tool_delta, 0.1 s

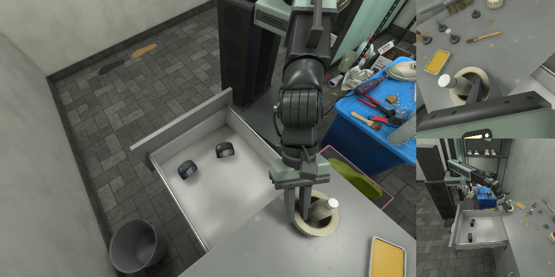R 159 514 85, 7 81 -59, -99 0 -12, 19. Camera 1351, -8 86 51, 100 10 0

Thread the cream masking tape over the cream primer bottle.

R488499515500502500482
